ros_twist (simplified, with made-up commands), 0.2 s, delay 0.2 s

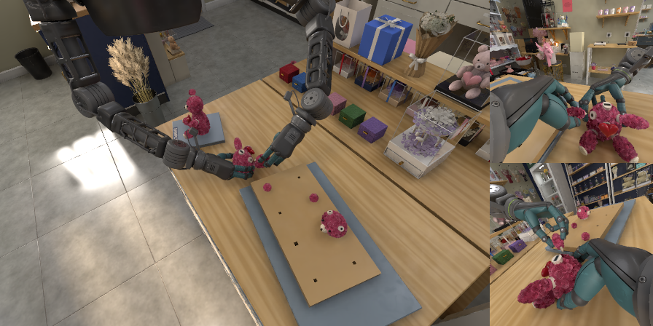R 365 211 38, -45 68 -58, 83 55 0, 75, tips 15 1 124, 24 90 126, 6 93 125, -10 43 55. L 402 287 92, -16 -53 -83, -86 49 -14, 16, tips 16 -33 126, 24 -67 125, 4 -60 122, -10 -40 66. Base. Camera 929 211 729, -63 1 -78, 13 99 -9

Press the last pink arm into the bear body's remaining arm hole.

right_twist: {linear: {x: 0.000, y: 0.000, z: 0.000}, angular: {x: 0.00, y: 0.00, z: 0.00}}
right_gripper: {position: 0.060}
right_thumb: {thumb_x: 0.000, thumb_y: 0.000, thumb_z: 0.000}
right_index: {index_x: 0.000, index_y: 0.000, index_z: 0.000}
right_middle: {middle_x: 0.000, middle_y: 0.000, middle_z: 0.000}
right_ring: {ring_x: 0.000, ring_y: 0.000, ring_z: 0.000}
left_twist: {linear: {x: -0.012, y: -0.015, z: -0.019}, angular: {x: -0.03, y: 0.10, z: -0.17}}
left_gripper: {position: 0.001}
left_thumb: {thumb_x: 0.000, thumb_y: 0.000, thumb_z: 0.000}
left_index: {index_x: 0.000, index_y: 0.000, index_z: 0.000}
left_middle: {middle_x: 0.000, middle_y: 0.000, middle_z: 0.000}
left_ring: {ring_x: 0.000, ring_y: 0.000, ring_z: 0.000}
cmd_vel: {linear: {x: 0.000, y: 0.000}, angular: {z: 0.00}}
